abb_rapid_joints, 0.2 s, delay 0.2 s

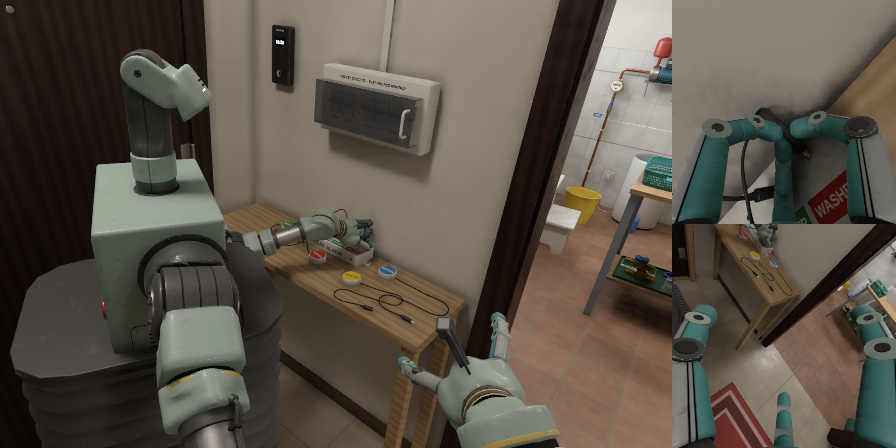R joints -9 64 46 115 -91 99 -160, 373 -384 1134, 50 73 -46, 85 -52 8, 142, tips 0 -82 147, 71 41 147, -71 41 147. L joints 25 28 -10 86 18 -60 118, 679 424 867, 84 27 -47, 14 -94 -30, 7, tips 0 16 131, 8 -6 131, -8 -6 131. Torso joints 381. Base. Camera -2 -707 1569, 40 80 -45, 91 -41 7
T_ROB_R: MoveAbsJ [-8.6,64.2,46.1,115.3,-91.3,99.2,-159.6], vmax, fine, tool0;
T_ROB_R: g_MoveTo 142.1;
T_ROB_R: Set_thumb [0.0,-81.8,146.7];
T_ROB_R: Set_index [70.7,40.8,146.7];
T_ROB_R: Set_middle [-70.7,40.8,146.7];
T_ROB_L: MoveAbsJ [25.2,27.8,-10.2,86.1,17.6,-59.5,118.4], vmax, fine, tool0;
T_ROB_L: g_MoveTo 7.3;
T_ROB_L: Set_thumb [0.0,15.5,131.5];
T_ROB_L: Set_index [7.6,-5.6,130.9];
T_ROB_L: Set_middle [-8.2,-5.6,130.5];
Set_torso [381.2];
Set_base [0.0,0.0,0.0];

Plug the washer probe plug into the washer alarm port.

T_ROB_R: MoveAbsJ [-8.5,64.2,46.1,115.4,-91.3,99.2,-159.4], vmax, fine, tool0;
T_ROB_L: MoveAbsJ [25.1,27.2,-8.0,89.0,23.5,-68.6,120.3], vmax, fine, tool0;
T_ROB_L: g_MoveTo 0.0;
T_ROB_L: Set_thumb [0.0,4.4,123.8];
T_ROB_L: Set_index [6.1,3.3,126.7];
T_ROB_L: Set_middle [-6.4,3.2,126.1];
Set_base [0.0,0.1,0.0];
